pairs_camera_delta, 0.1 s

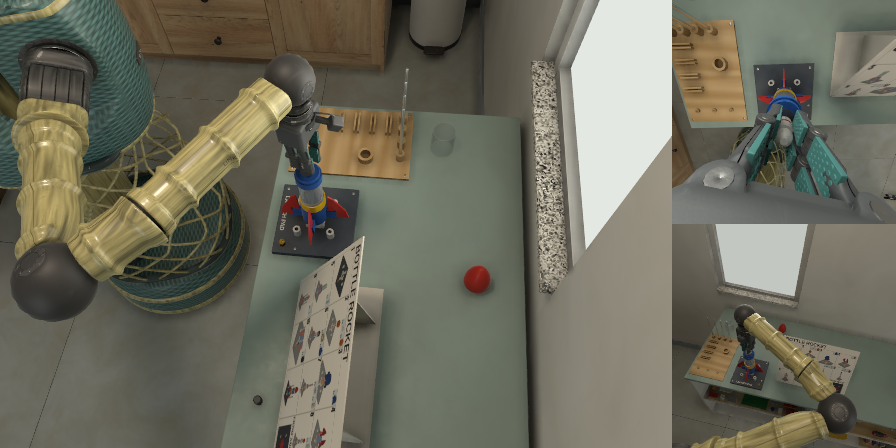R -63 -133 1171, 7 47 88, -43 81 -40, 17. Base. Camera 1236, -6 -47 -88

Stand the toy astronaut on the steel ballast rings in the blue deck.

position x=+1 y=+3 z=+4 grip=-6 | base forward=+0 left=+0 turn_left=+0.0
